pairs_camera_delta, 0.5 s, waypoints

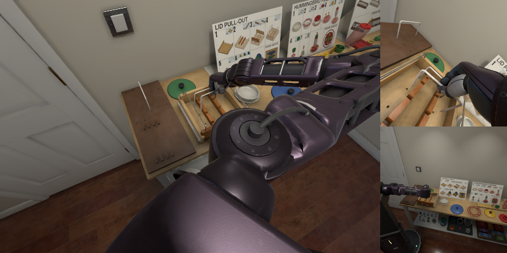R 98 -146 645, -5 48 87, -52 -76 39, 0, tips 13 35 105, 18 43 105, 3 42 105, -11 38 102, -23 44 92. Base. Head -56 59. Camera 622, 0 -51 -86

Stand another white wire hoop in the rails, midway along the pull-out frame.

position x=+1 y=+6 z=+10 rotation rx=-0.9 ry=-1.3 rz=+1.3 thumb thumb_x=+1 thumb_y=+6 thumb_z=-3 index index_x=+0 index_y=-4 index_z=-2 middle middle_x=+0 middle_y=-1 middle_z=+0 ring ring_x=+0 ring_y=-1 ring_z=+0 little little_x=+0 little_y=+0 little_z=-1 | base forward=+0 left=+0 turn_left=+0.0 | head pan=-0.3 tilt=-0.8
